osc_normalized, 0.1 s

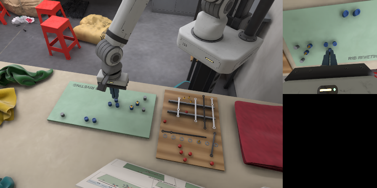R 634 -17 56, 0 0 -100, 62 -78 0, 2. Base. Camera 869 408 650, -42 -47 -77, -76 65 2

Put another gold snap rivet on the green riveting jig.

[0.000, 0.000, -0.024, 0.000, 0.000, 0.000, 1.00, 0.000, 0.000, 0.000]
